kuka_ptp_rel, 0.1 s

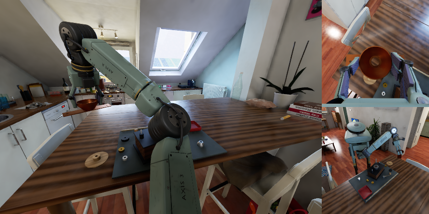R joints -6 123 -59 66 -80 105 25, 607 427 224, 24 38 -89, 85 -52 1, 77. Torso joints 600. Base. Head 13 19. Camera 247 21 352, 92 21 -32, 22 -97 0

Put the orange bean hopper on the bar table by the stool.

PTP_REL {A1 1.07, A2 -1.73, A3 0.08, A4 3.28, A5 -0.41, A6 -0.98, A7 1.48}
GRIP(67.1)
